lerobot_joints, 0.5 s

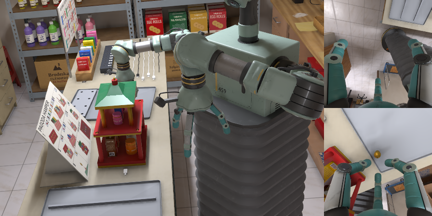R joints 114 129 -114 81 -135 100 -63, 38 -729 113, 0 1 -100, -98 20 1, 37, tips 0 -27 146, 23 14 146, -23 13 146. L joints 116 37 -85 106 -111 130 -64, 424 162 465, 0 0 -100, 0 -100 0, 142, tips 0 82 147, 71 -41 147, -71 -41 147. Torso joints 503. Base. Camera 1119 918 1124, -54 -69 -49, -76 65 -8
{"right_j1.pos": 114.2, "right_j2.pos": 128.6, "right_j3.pos": -114.3, "right_j4.pos": 81.3, "right_j5.pos": -134.8, "right_j6.pos": 100.2, "right_j7.pos": -62.7, "right_grip.pos": 26, "right_thumb_x.pos": 0.0, "right_thumb_y.pos": -26.7, "right_thumb_z.pos": 145.9, "right_index_x.pos": 22.8, "right_index_y.pos": 13.7, "right_index_z.pos": 146.3, "right_middle_x.pos": -23.2, "right_middle_y.pos": 13.4, "right_middle_z.pos": 146.3, "left_j1.pos": 115.9, "left_j2.pos": 37.0, "left_j3.pos": -85.1, "left_j4.pos": 106.1, "left_j5.pos": -110.6, "left_j6.pos": 129.6, "left_j7.pos": -63.6, "left_grip.pos": 100, "left_thumb_x.pos": 0.0, "left_thumb_y.pos": 82.0, "left_thumb_z.pos": 146.6, "left_index_x.pos": 71.1, "left_index_y.pos": -41.0, "left_index_z.pos": 146.5, "left_middle_x.pos": -71.1, "left_middle_y.pos": -41.0, "left_middle_z.pos": 146.5, "t1.pos": 503.4, "forward.pos": 0.0, "left.pos": 0.0, "turn_left.pos": 0.0}

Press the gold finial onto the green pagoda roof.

{"right_j1.pos": 119.9, "right_j2.pos": 129.5, "right_j3.pos": -120.4, "right_j4.pos": 78.2, "right_j5.pos": -136.2, "right_j6.pos": 96.1, "right_j7.pos": -62.4, "right_grip.pos": 26, "right_thumb_x.pos": 0.0, "right_thumb_y.pos": -25.9, "right_thumb_z.pos": 145.8, "right_index_x.pos": 22.9, "right_index_y.pos": 13.8, "right_index_z.pos": 146.2, "right_middle_x.pos": -23.4, "right_middle_y.pos": 13.3, "right_middle_z.pos": 146.2, "left_j1.pos": 115.9, "left_j2.pos": 37.1, "left_j3.pos": -85.1, "left_j4.pos": 106.3, "left_j5.pos": -110.6, "left_j6.pos": 129.5, "left_j7.pos": -63.5, "left_grip.pos": 100, "left_thumb_x.pos": 0.0, "left_thumb_y.pos": 82.0, "left_thumb_z.pos": 146.6, "left_index_x.pos": 71.1, "left_index_y.pos": -41.0, "left_index_z.pos": 146.5, "left_middle_x.pos": -71.1, "left_middle_y.pos": -41.0, "left_middle_z.pos": 146.5, "t1.pos": 503.6, "forward.pos": 0.1, "left.pos": 0.1, "turn_left.pos": 0.0}
